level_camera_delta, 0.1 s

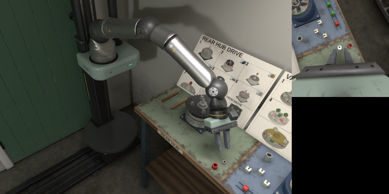R 299 683 510, 18 85 -49, -93 -1 -36, 24. Base. Camera 1559, 1 65 76, 100 -1 0

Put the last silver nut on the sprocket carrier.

R512519481494470496500 B500500500
